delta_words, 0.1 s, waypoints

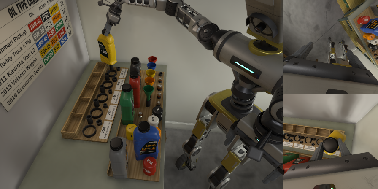R -213 493 1052, -48 87 -12, -24 0 97, 46. L 277 457 233, 0 100 0, -50 0 86, 110. Base. Camera 812, 0 69 72, 100 0 0

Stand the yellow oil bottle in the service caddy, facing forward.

R left 19 up 2 away 6 cw 13 tipleft 1 close 10 L right 1 near 1 tipaway 0 B500500500
